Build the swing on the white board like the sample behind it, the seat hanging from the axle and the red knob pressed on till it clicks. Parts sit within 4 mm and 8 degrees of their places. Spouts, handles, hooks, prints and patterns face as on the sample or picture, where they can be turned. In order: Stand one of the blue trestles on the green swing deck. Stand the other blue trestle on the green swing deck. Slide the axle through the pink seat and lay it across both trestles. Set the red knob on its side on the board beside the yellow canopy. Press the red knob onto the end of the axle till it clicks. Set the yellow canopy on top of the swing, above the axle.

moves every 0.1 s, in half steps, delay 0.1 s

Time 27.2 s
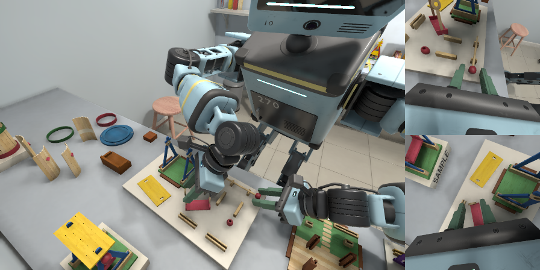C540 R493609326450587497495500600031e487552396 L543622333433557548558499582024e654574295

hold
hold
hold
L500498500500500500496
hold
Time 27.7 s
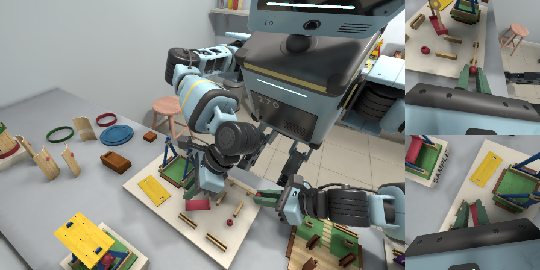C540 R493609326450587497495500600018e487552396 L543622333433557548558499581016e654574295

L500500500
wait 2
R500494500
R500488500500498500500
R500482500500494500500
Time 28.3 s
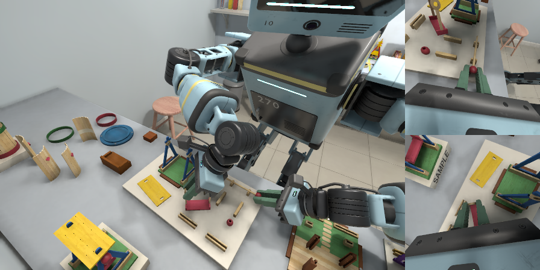C540 R493608326450587497494500600018e487552397 L543622333433557548558499581016e654574295

R500476500500488500500
R500472498500478500500
R500472498500472500500
R498474498500468500500
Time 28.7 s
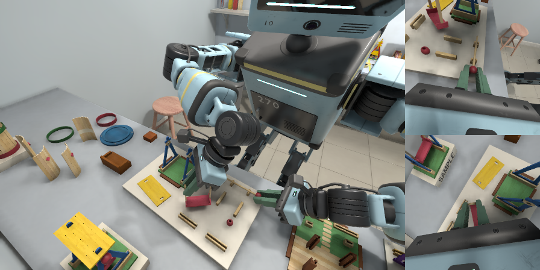C540 R493603325451587491482500598018e484548400 L543622333433557548558499581016e654574295

R498476496500464500500
R498476496500462500500
R498476498500464500500
R496478500500464498500
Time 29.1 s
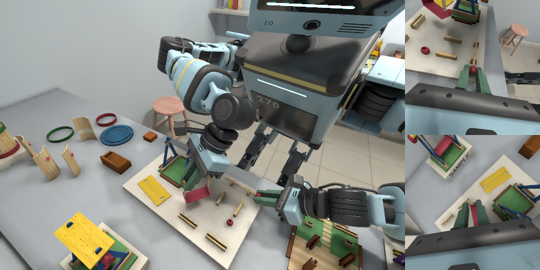C540 R493597325455587478456500590018e479545405 L543622333433557548558499581016e654574295

R496478502500462498500
R494478502500462500500e478486533 L500494500
R494478504500464500500 L500486500
R494480504500464500500 L494472498
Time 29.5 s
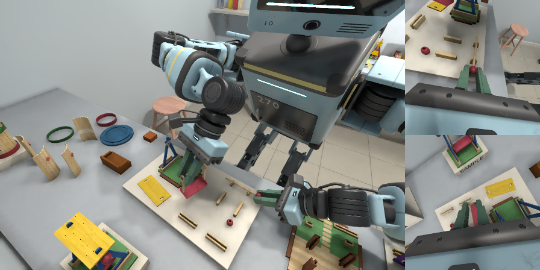C540 R492593325462587467435500576018e475543411 L543621333433557548558499581016e655573295

R492482506500464500500 L486460497
R490484508500464500500 L470448497
R490484508500462500500 L454442496e455476488
R488486509500462500500 L438444497e439470485
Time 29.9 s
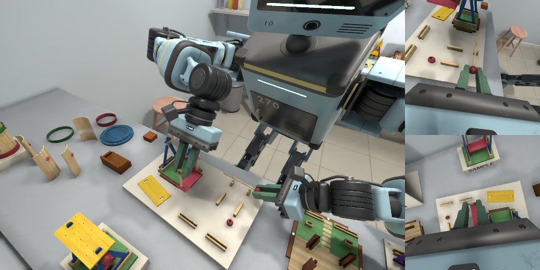C540 R490589326473586458416500555018e470543418 L540613333433557548558499581016e652571294

R488490511500464498500 L428450499e427478487
R487494513502464498500 L428460503498500502500e428486491
R487494515500462500500 L436472505e436486495
R489498515500462500500 L454484506
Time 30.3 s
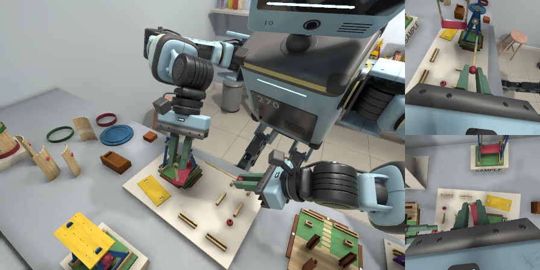C540 R487586329488587452403500525018e464546428 L523601333434557548559500581016e634565291

R489500517500464500500 L472490507
R489504517500464500500 L486496503
R491508516500462500500 L496500500
R491510514500462500500
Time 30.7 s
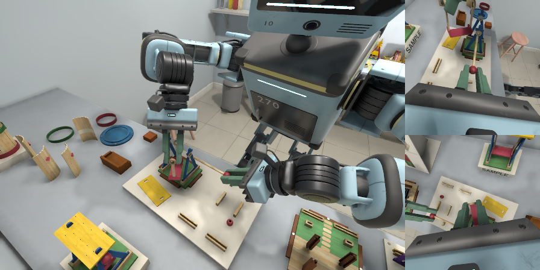C540 R485586332500587450400500501018e461549433 L518599334433557548558500581016e630564291

R493514516500464500500
R495516516500464500500
R495518514500462500500
R497518514502462500500
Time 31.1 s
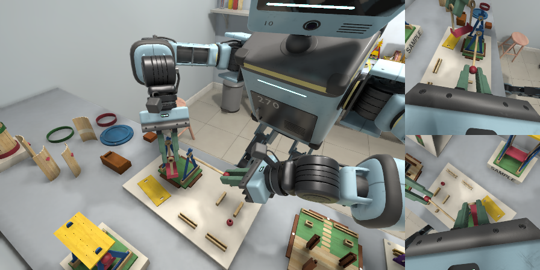C540 R483589336516586452405500469018e459556437 L518599334433557548558500581016e630564291

R499520514502462500500
R501522514500462500500
R503522512500464500500
R503522512500464500500
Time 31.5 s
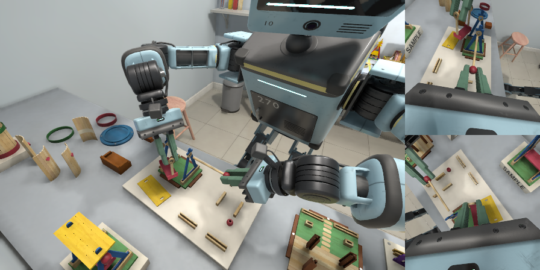C540 R483593339527587458416500446018e458559438 L518599334433557548558500581016e630564291

R504522510500464500500
R504522510500468500500
R504518508500472500500e502506494
R502512506500480500500
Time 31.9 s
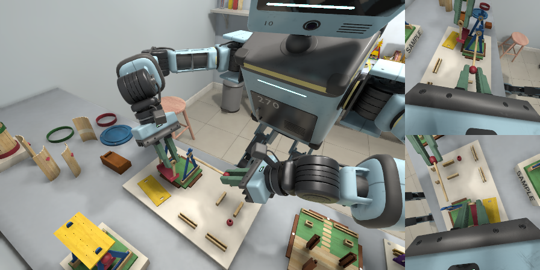C540 R484599341538587467435500424018e459563436 L518599334433557548558500581016e630565291

R500506504500488500500
R502502502500494500500
hold
hold
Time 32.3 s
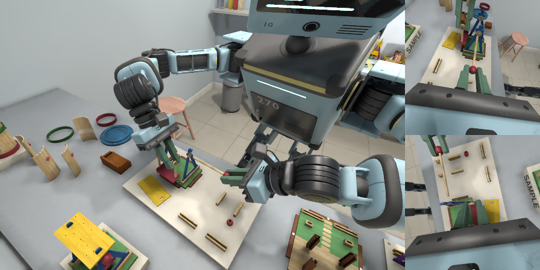C540 R484600342541586471442500419018e459564435 L518599334433557548558500581016e630565291

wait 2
R502500502
R504500506
R507500512500498500500
R511500516500498498500
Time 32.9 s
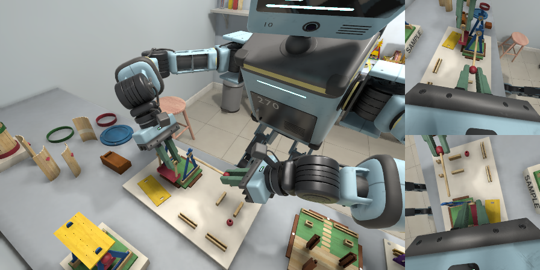C540 R485600343541587471442500419018e459564436 L518599334433557548558500581016e630565291

R515500519
R517500521
R517500523
R519500525
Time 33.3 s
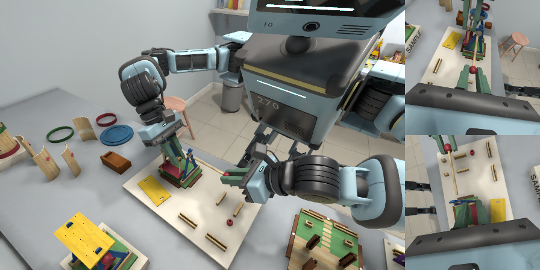C540 R488600347541586471442500418018e457564440 L518599334433557548558500581016e630565291

R515500523
R513500517
R509500512
R506500506
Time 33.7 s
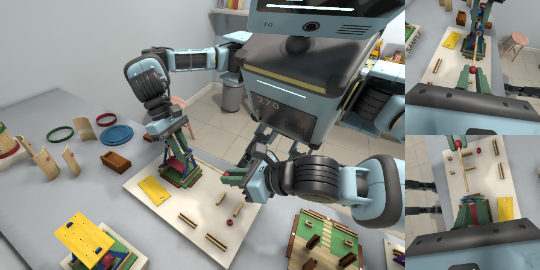C540 R491600352541586471442500418018e457565444 L518599334433557548558500581016e630565291

hold
R500500502
hold
hold
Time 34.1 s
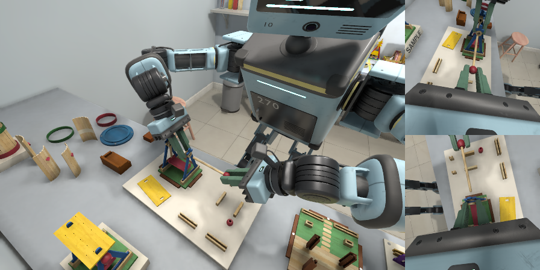C540 R491600353541586471442500418018e456565444 L518599334433557548558500581016e630565291

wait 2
R500498498 L498500502
R502498498 L496500504502500498500
L494500506
L492500508
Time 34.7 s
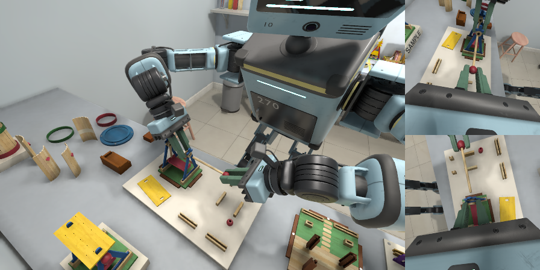C540 R492600352542586471442500418018e456565444 L517599334434557548558499581016e629565291

L492500508500502500500
L490500508
L488500509
L484500509
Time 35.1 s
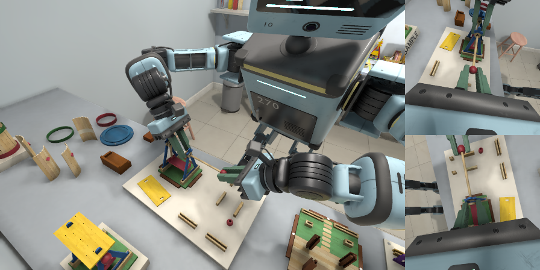C540 R492600352542586471442500418018e456565444 L515599336434557549559499581016e626565291

L484500511
L483500513
L479500517
L473500519e466488506
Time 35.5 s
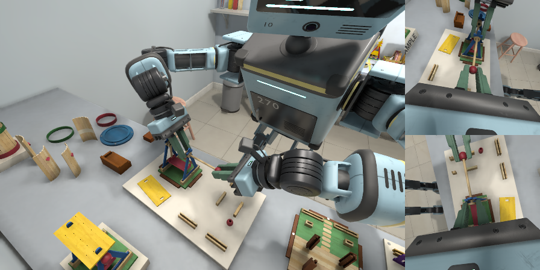C540 R492600352542586471442500418018e457565444 L512599339434557549559499581016e623564291

L469500521
R500500500 L467500522
R502502500500500498500 L469502521
L473498519
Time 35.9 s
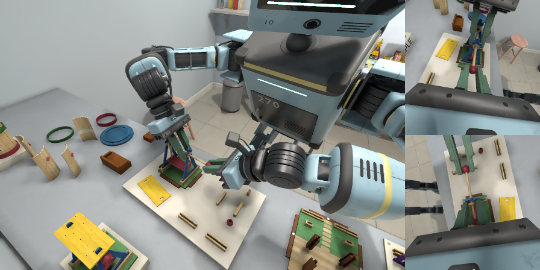C540 R492600352541586471442500418018e457564444 L505600343434557549559499581016e615563292

R500500500 L477500517
L481500513
L482500511
L482500511
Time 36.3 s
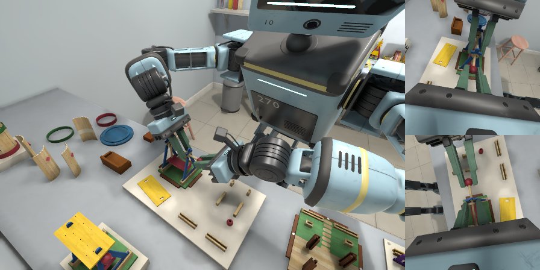C540 R492600352542586471442501418018e457564444 L499599347434557549559499581016e608562294

L482500511
L484500511
L484500511
L488500509
